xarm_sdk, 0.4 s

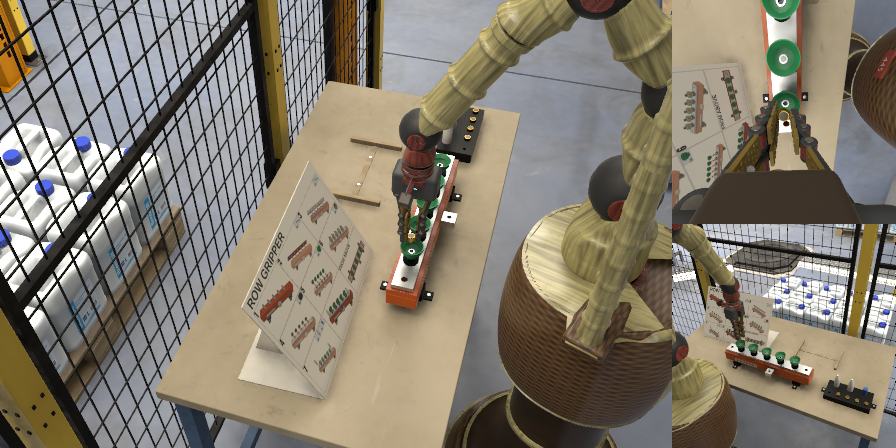R 395 131 1007, 1 0 -100, -94 -33 -1, 15. Base. Camera -142 1054 2136, 44 -54 -72, -79 -61 -2
arm.set_servo_cartesian([394.6, 130.8, 1006.8, -179.6, 0.0, -70.5])
arm.set_gripper_position(99)
base.move(0.0, 0.0, 0.0)

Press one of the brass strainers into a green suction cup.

arm.set_servo_cartesian([393.1, 127.9, 988.1, -179.6, 0.0, -70.5])
arm.set_gripper_position(46)
